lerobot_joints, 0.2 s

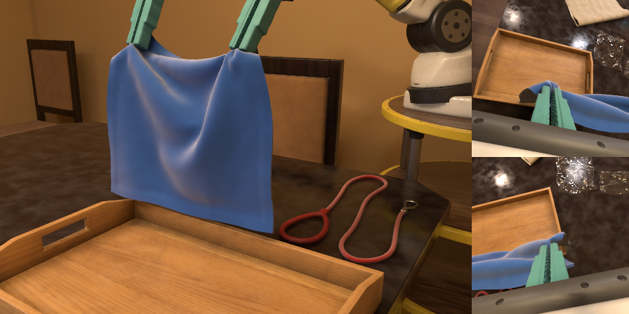R joints 46 46 44 56 -35 60 -11, 768 -479 327, 44 -2 -90, -1 -100 1, 5. L joints -42 55 -9 50 -18 50 43, 767 -278 325, 55 -12 -83, -6 -99 10, 6. Camera 1298 70 363, -79 -54 -30, -56 83 0
{"right_j1.pos": 45.7, "right_j2.pos": 45.7, "right_j3.pos": 44.4, "right_j4.pos": 55.8, "right_j5.pos": -35.2, "right_j6.pos": 60.5, "right_j7.pos": -10.7, "right_grip.pos": 4, "left_j1.pos": -41.9, "left_j2.pos": 55.1, "left_j3.pos": -8.5, "left_j4.pos": 49.8, "left_j5.pos": -17.9, "left_j6.pos": 50.5, "left_j7.pos": 42.5, "left_grip.pos": 6}

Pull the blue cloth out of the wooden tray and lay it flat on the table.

{"right_j1.pos": 49.7, "right_j2.pos": 45.9, "right_j3.pos": 45.0, "right_j4.pos": 54.1, "right_j5.pos": -33.7, "right_j6.pos": 60.3, "right_j7.pos": -16.0, "right_grip.pos": 0, "left_j1.pos": -45.5, "left_j2.pos": 55.5, "left_j3.pos": -9.2, "left_j4.pos": 50.7, "left_j5.pos": -18.4, "left_j6.pos": 46.4, "left_j7.pos": 46.3, "left_grip.pos": 4}
